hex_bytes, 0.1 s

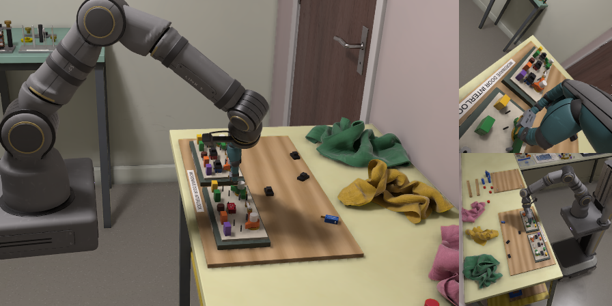R 34 596 1165, 1 100 0, -6 0 100, 14, tips 13 20 104, 13 56 105, 5 37 54. Base. Camera 676, 2 43 90, 100 -4 0

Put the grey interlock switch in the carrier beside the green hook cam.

81A8048578018047A6FFF800800800800800800800800800800800800
